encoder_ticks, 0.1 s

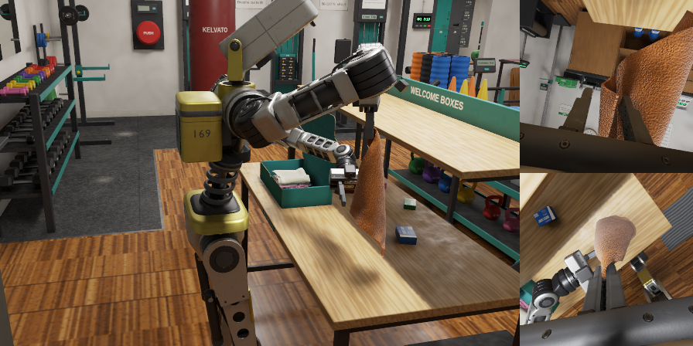R joints 129 42 -105 114 -65 89 98, 377 -149 423, 9 -1 -100, -50 -87 -4, 3. L joints 52 22 -77 94 113 -42 -65, 352 -129 218, -24 -90 -37, 97 -26 0, 37. Torso joints 485. Base. Camera -219 -1322 750, 23 92 -33, 97 -24 2
3512,2529,856,3347,1313,3055,3165,3,2642,2302,1174,3114,3329,1567,1308,37,485,0,0,2048

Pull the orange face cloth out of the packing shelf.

3512,2529,856,3347,1313,3055,3167,0,2639,2294,1172,3108,3324,1571,1307,37,485,0,0,2048
